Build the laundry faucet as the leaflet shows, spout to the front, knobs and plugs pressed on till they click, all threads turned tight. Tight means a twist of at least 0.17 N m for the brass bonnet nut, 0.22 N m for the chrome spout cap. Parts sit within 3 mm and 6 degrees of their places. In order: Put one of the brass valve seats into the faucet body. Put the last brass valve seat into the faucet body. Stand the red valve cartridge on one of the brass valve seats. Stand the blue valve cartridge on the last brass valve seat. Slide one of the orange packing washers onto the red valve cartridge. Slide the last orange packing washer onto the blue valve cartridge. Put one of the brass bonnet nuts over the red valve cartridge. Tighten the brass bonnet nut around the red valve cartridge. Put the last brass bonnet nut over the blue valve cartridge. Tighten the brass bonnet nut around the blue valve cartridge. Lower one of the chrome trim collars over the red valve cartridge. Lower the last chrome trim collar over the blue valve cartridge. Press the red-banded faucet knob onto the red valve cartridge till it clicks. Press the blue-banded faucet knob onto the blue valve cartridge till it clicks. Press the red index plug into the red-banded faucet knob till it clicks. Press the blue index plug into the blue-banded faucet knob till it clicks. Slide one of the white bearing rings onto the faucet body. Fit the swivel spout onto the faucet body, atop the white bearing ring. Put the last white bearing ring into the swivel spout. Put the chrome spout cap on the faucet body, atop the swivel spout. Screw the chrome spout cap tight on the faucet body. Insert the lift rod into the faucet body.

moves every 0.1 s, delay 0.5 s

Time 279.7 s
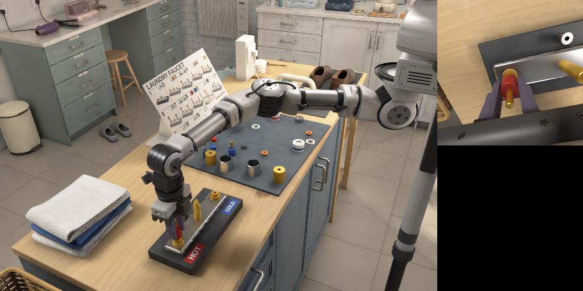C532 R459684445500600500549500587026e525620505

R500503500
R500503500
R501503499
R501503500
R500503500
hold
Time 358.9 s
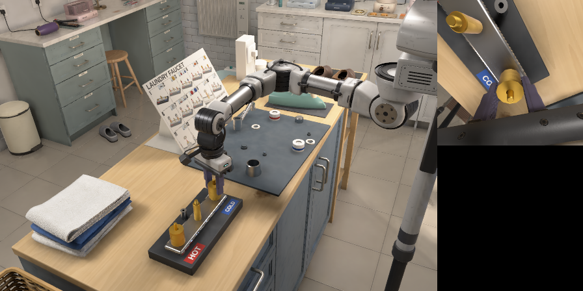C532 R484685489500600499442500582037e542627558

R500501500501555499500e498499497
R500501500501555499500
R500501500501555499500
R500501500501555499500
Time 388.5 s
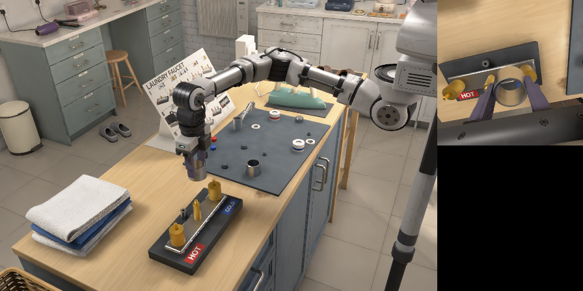C532 R472663481500600500549500587046e535612543

R494527485
R498521497
R499513502
R500507501
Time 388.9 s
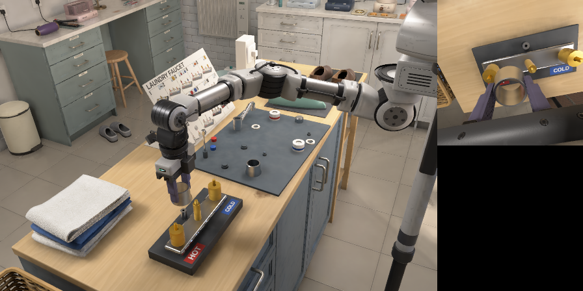C532 R462662454501600500549500587046e527613515

hold
hold
hold
R500500500
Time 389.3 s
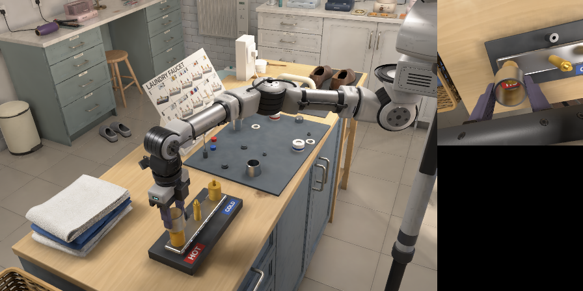C532 R458673445500600500549500587046e525619505

R500502500
R500503500
R500503500
R500502500
R500502500
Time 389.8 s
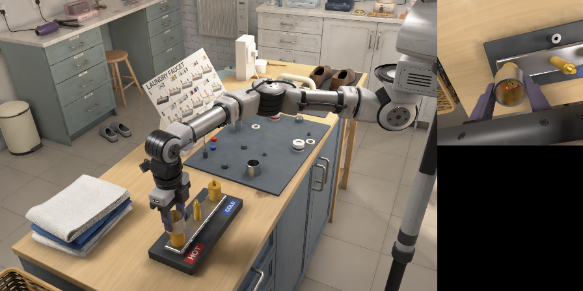C532 R458675445500600500549500587046e525620506

R500502500
R500502500
R500503500
R500504500
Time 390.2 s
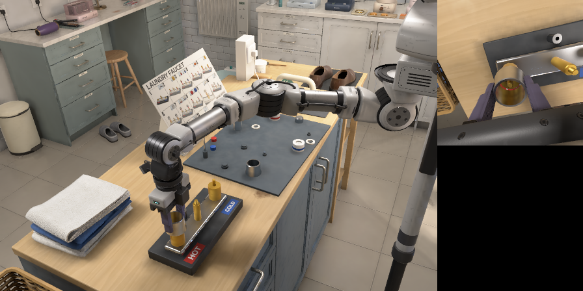C532 R458676445500600500549500587046e525621506

R500505500
R500505500
R500505500
R500505500
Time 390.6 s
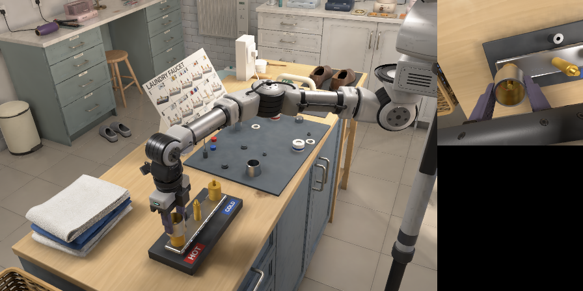C532 R458677445500600500549500587046e525621506

R500506500
R500506500
R500505500
R500504500
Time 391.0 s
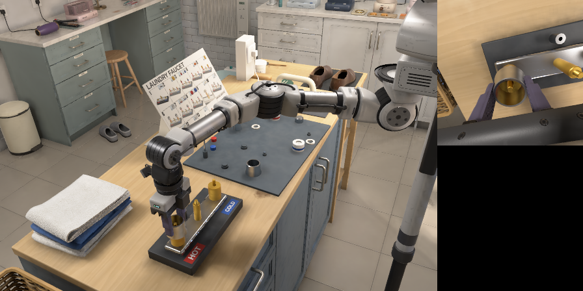C532 R458679445500600500549500587046e524622506

R500505500
R500505500
R500505500
R500505500
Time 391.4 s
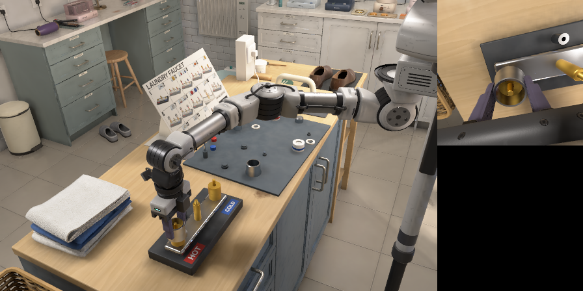C532 R458681445500600500549500587046e524623506

R500505500
R500505500
R500505500
R500505500
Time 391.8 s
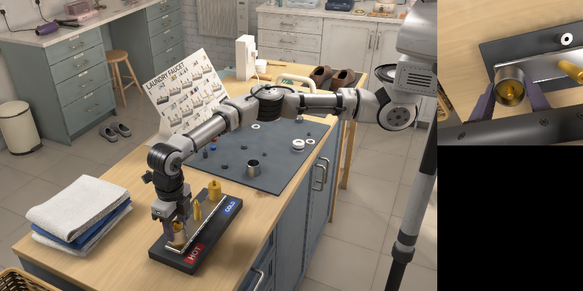C532 R458684445500600500549500587046e524624506

R500505500
R500505500
R500504500
hold
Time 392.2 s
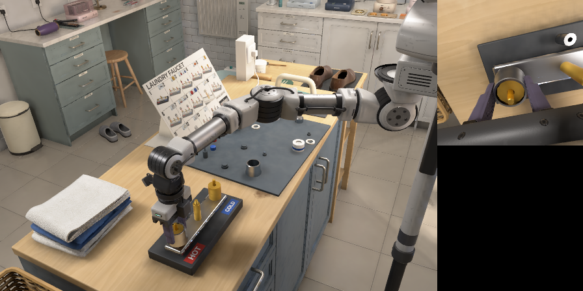C532 R458686445500600500549500587046e524625506

hold
R500501500500500500514
hold
hold
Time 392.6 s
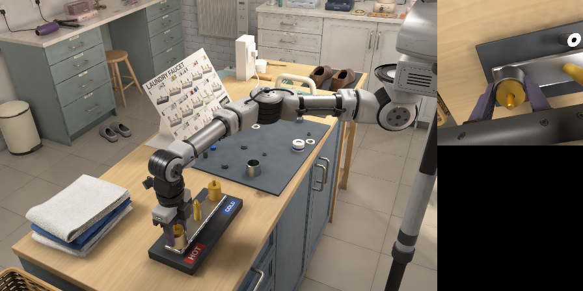C532 R458688445500600500549500587046e524627506

hold
R500494500
R500484500
R502471504
R507459511
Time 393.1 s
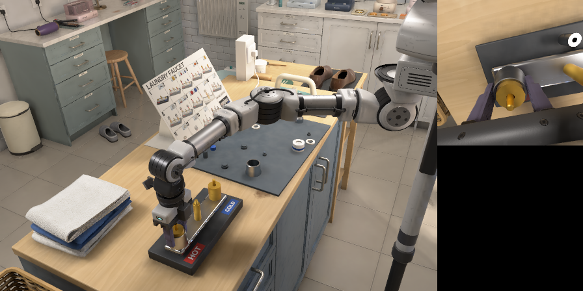C532 R458688445499600500549500587056e524627507

R514457523
R522465537
R528476547
R531485552
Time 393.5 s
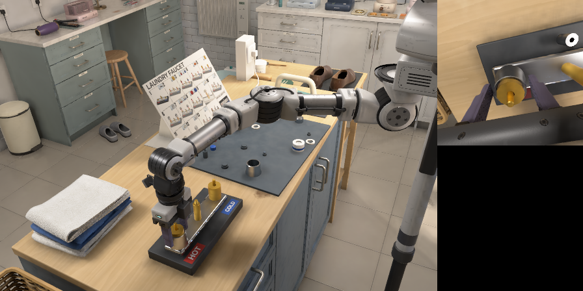C532 R458685445499600500549500587060e524625507

R532493553e520495560
R533498553
R533502553
R532505554
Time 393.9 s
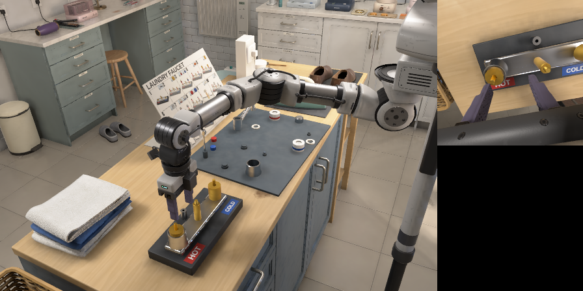C532 R465669454499600500549501587060e527615519

R532508553
R532511553
R532514552
R532517551e543513542
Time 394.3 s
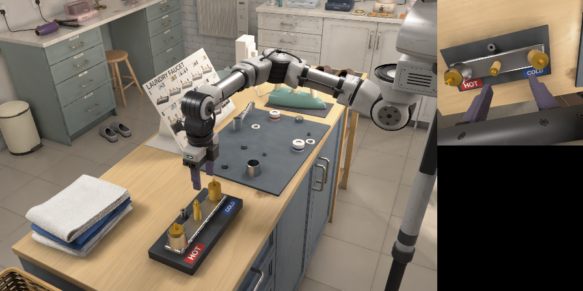C532 R479665476499600500549501587060e537612545

R531520550
R530523549
R527527544
R523529537
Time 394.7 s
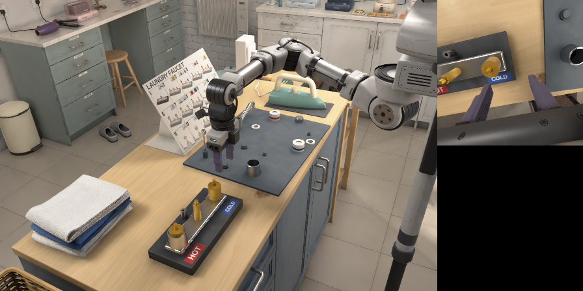C532 R494668499499600500549500587060e553612567

R516528526
R509523515
R504516507
R501509503
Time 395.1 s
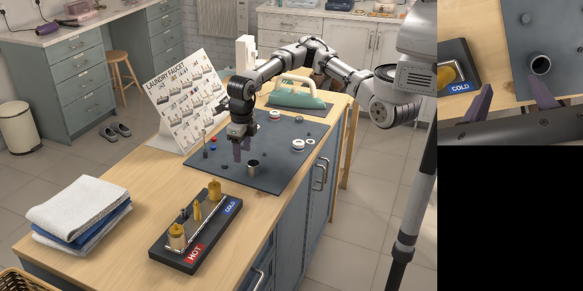C532 R509676520499600500549500587060e573617583

R501505501
hold
hold
hold
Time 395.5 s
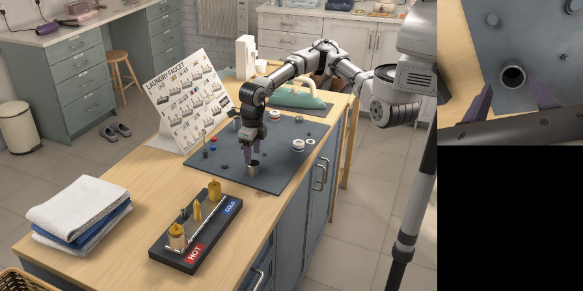C532 R517688532500600500549500587060e585623589

R500508499499500500500
R500516500
R500519500
R500517500
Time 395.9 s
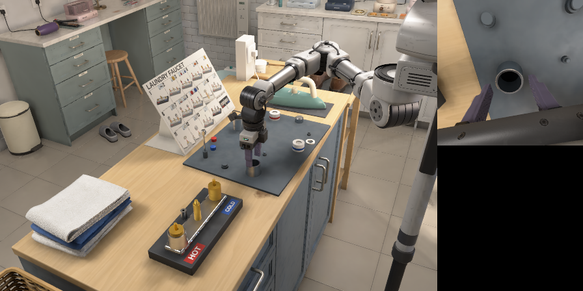C532 R517691533500600501549500587060e586624589

R500511500
hold
hold
hold
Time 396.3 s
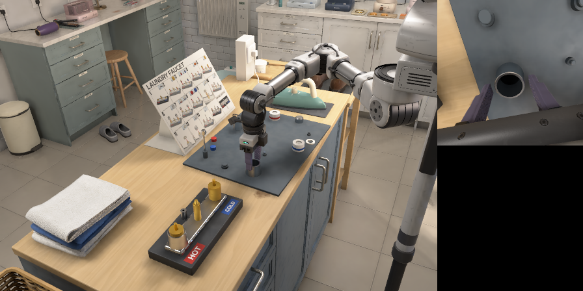C532 R517695533500600500549500587060e586626590

R500499500500500500460
R500500500500500500460
R500500500500500500460
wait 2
R500500500500500500460
R500500500500500500490
